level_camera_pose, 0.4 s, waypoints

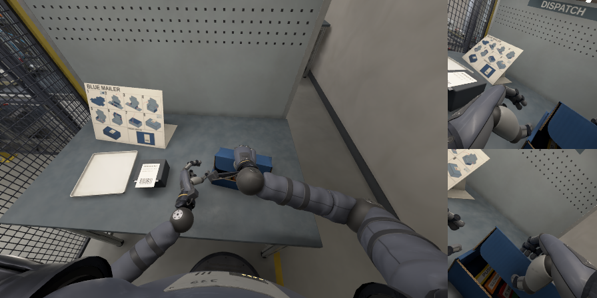R 59 529 361, 3 95 33, 0 -33 95, 48, tips 15 16 124, 21 80 125, 4 79 125, -13 79 122, -27 81 109. L -89 565 355, 57 38 73, 72 20 -67, 36, tips 15 -21 124, 24 -72 125, 6 -72 126, -10 -41 64, -22 -39 58. Base. Head 4 51. Camera 680, 0 78 63, 100 0 0
R515632340503595533500467595048t500500500i500500500m500500500r500500500l500500500 L478641339557538573572520433036t500500500i500500500m500500500r500500500l500500500 B500500500 E500500

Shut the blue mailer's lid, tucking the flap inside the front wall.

R514639338508586551497449586046t498501500i500497500 L475640346553574543548516414036r500501501l501500502
